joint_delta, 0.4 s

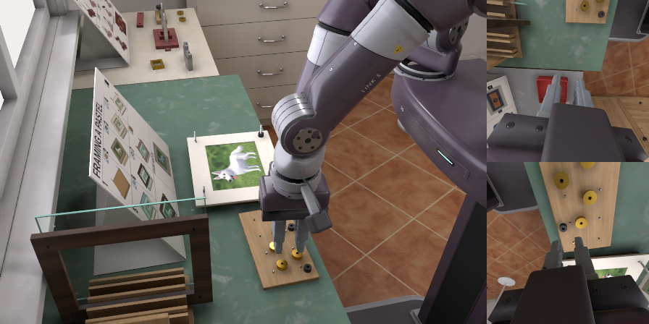R joints -25 29 53 78 -15 25 -52, 387 -61 89, -1 -13 -99, 100 3 -2, 23. L joints -3 23 29 89 1 40 -95, 468 165 233, 0 -1 -100, -99 13 0, 24. Torso joints 803. Base. Camera 650 644 792, -17 -77 -62, -98 21 1

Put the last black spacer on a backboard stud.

R390572466451467485346500 L528495493497492513461500 B500500500
